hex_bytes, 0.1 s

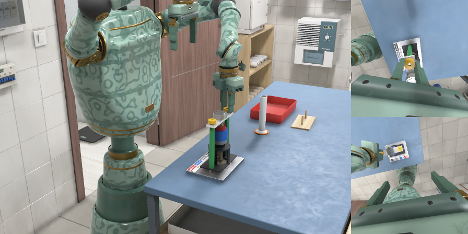R 21 282 1350, 1 100 0, -51 0 -86, 110. L 175 539 1445, 0 100 0, 58 0 -81, 27. Base. Camera 753, -1 37 93, 100 2 0

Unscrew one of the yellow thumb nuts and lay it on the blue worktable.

8008008008008008000008008007F3800800896A81800800800
